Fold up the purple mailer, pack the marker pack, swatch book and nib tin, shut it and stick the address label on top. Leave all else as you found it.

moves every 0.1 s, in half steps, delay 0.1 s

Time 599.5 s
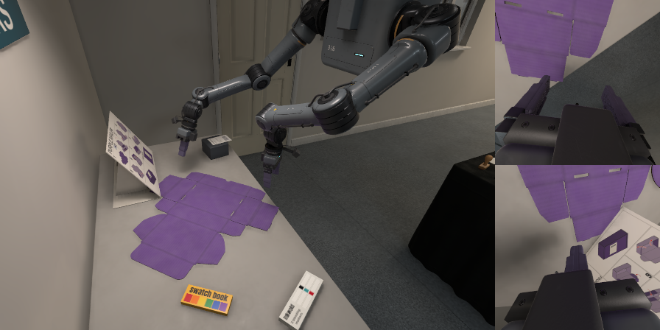C533 R426663518471593475467466412000e515584567 L528664474500600500541500591094e559565414

R500538500e500540500 L500538500e500540500
R500540500e500540500 L500540500e500540500
R500540500e500540500 L500540500e500540500
R500538500e500540500 L500538500e499538498
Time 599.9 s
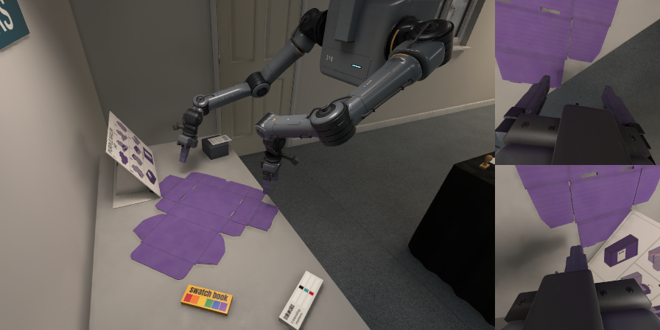C533 R426671518471593475467466412000e515593567 L528673474500600500541500591094e559574414

R500528500e502540504 L500528500e498534496
R500516500e502528504 L500516500e498522496
hold
hold
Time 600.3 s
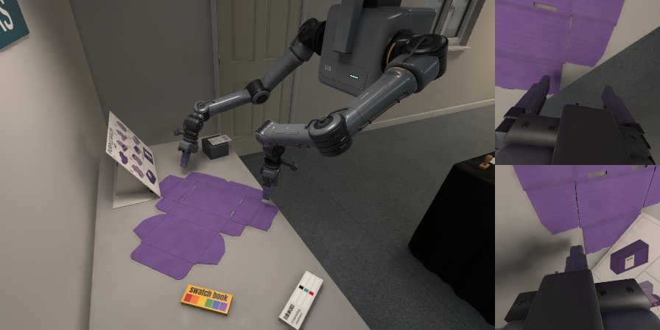C533 R426678518471593475467466412000e516601567 L528679474500600500540500591094e559581414

hold
hold
hold
L500500500500500500460
L500500500500500500460
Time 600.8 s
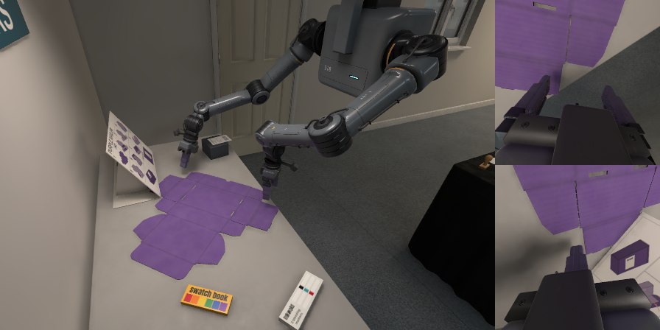C533 R426678518471593475467466412000e516601567 L528679474500600500541500591094e559581414

L500500500500500500460
hold
hold
L500500500500500500460
L500500500500500500460
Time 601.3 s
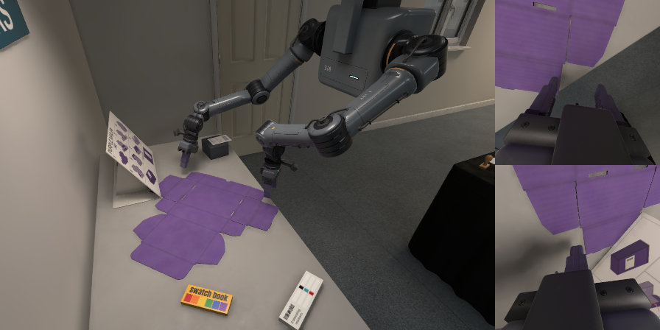C533 R426678518471593475467466412000e516601567 L528679474500600500541500591060e559581414

L500500500500500500460
L500500500500500500460
L500500500500500500460
L500500500500500500469
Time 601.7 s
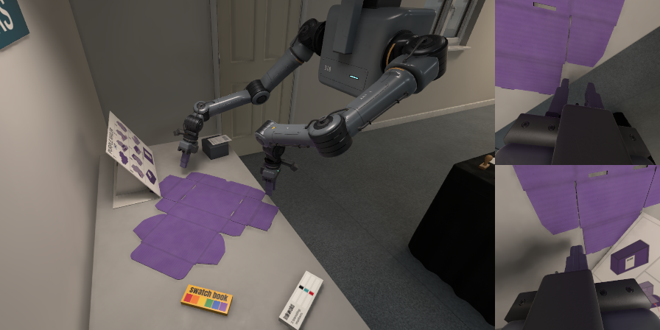C533 R426678518471593475467466412000e516601567 L528679474500600500541500591024e559581414

hold
hold
hold
R500506500 L497508499
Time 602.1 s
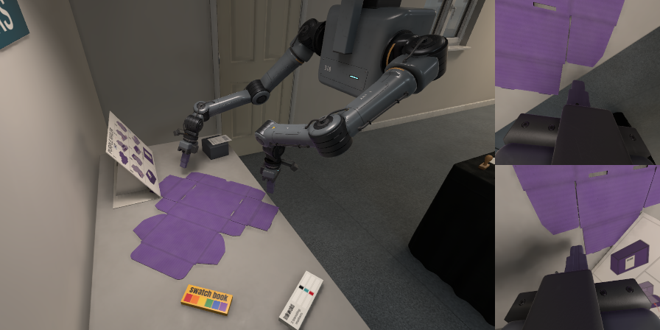C533 R426678518471593475467466412000e516601567 L528679474500600500541500591000e559581414

R502520499 L496522500
R502532499 L495532503
R503536501 L496536505
R500532500 L496532502
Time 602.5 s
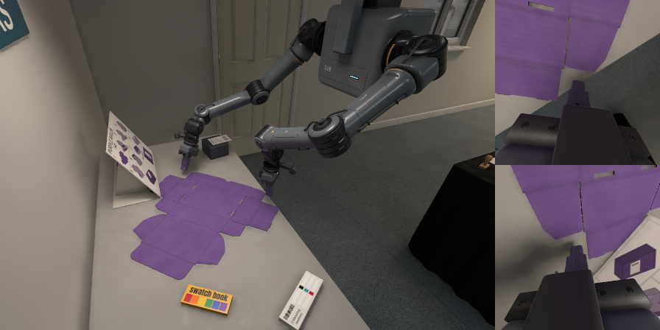C533 R426683518471593475467466412000e515601566 L527684474500600500540500591000e559582415

R500528500 L498528501
R500520500 L499520498
L500508500
hold
